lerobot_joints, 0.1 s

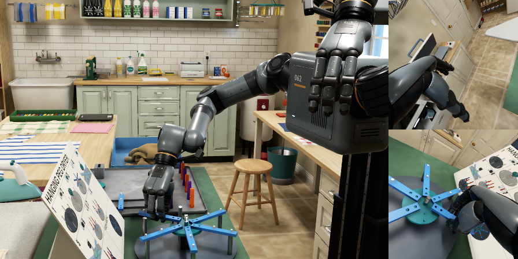R joints 40 55 -63 114 50 -46 21, 528 -66 84, -2 2 -100, 66 75 0, 11, tips 17 32 123, 25 59 125, 6 60 124, -14 43 56. L joints 69 147 -38 144 108 -79 71, 361 397 480, -1 0 -100, -73 -69 0, 96, tips 17 13 122, 29 -106 123, 6 -107 125, -18 -107 121. Torso joints 802. Base. Camera 808 1005 605, -31 -92 -24, -95 32 2
{"right_j1.pos": 40.3, "right_j2.pos": 55.4, "right_j3.pos": -62.9, "right_j4.pos": 114.3, "right_j5.pos": 49.6, "right_j6.pos": -46.4, "right_j7.pos": 20.8, "right_grip.pos": 11, "right_thumb_x.pos": 17.0, "right_thumb_y.pos": 32.3, "right_thumb_z.pos": 123.2, "right_index_x.pos": 24.6, "right_index_y.pos": 58.9, "right_index_z.pos": 124.8, "right_middle_x.pos": 5.6, "right_middle_y.pos": 60.0, "right_middle_z.pos": 123.7, "right_ring_x.pos": -13.6, "right_ring_y.pos": 42.9, "right_ring_z.pos": 56.3, "left_j1.pos": 69.2, "left_j2.pos": 146.7, "left_j3.pos": -37.6, "left_j4.pos": 144.0, "left_j5.pos": 108.3, "left_j6.pos": -78.9, "left_j7.pos": 71.3, "left_grip.pos": 100, "left_thumb_x.pos": 16.9, "left_thumb_y.pos": 12.7, "left_thumb_z.pos": 122.0, "left_index_x.pos": 29.1, "left_index_y.pos": -106.0, "left_index_z.pos": 123.5, "left_middle_x.pos": 5.6, "left_middle_y.pos": -106.9, "left_middle_z.pos": 124.6, "left_ring_x.pos": -18.0, "left_ring_y.pos": -107.0, "left_ring_z.pos": 121.0, "t1.pos": 801.6, "forward.pos": 0.0, "left.pos": 0.0, "turn_left.pos": 0.0}

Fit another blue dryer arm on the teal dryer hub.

{"right_j1.pos": 39.9, "right_j2.pos": 54.9, "right_j3.pos": -63.1, "right_j4.pos": 113.6, "right_j5.pos": 49.1, "right_j6.pos": -45.9, "right_j7.pos": 20.8, "right_grip.pos": 0, "right_thumb_x.pos": 20.1, "right_thumb_y.pos": 50.5, "right_thumb_z.pos": 117.1, "right_index_x.pos": 23.6, "right_index_y.pos": 47.0, "right_index_z.pos": 120.2, "right_middle_x.pos": 5.6, "right_middle_y.pos": 53.1, "right_middle_z.pos": 120.5, "right_ring_x.pos": -13.5, "right_ring_y.pos": 42.9, "right_ring_z.pos": 56.2, "left_j1.pos": 69.2, "left_j2.pos": 146.7, "left_j3.pos": -37.6, "left_j4.pos": 144.0, "left_j5.pos": 108.2, "left_j6.pos": -78.9, "left_j7.pos": 71.3, "left_grip.pos": 100, "left_thumb_x.pos": 16.9, "left_thumb_y.pos": 12.7, "left_thumb_z.pos": 122.0, "left_index_x.pos": 29.1, "left_index_y.pos": -106.0, "left_index_z.pos": 123.5, "left_middle_x.pos": 5.6, "left_middle_y.pos": -106.9, "left_middle_z.pos": 124.6, "left_ring_x.pos": -18.0, "left_ring_y.pos": -107.0, "left_ring_z.pos": 121.0, "t1.pos": 801.6, "forward.pos": 0.0, "left.pos": 0.0, "turn_left.pos": 0.0}
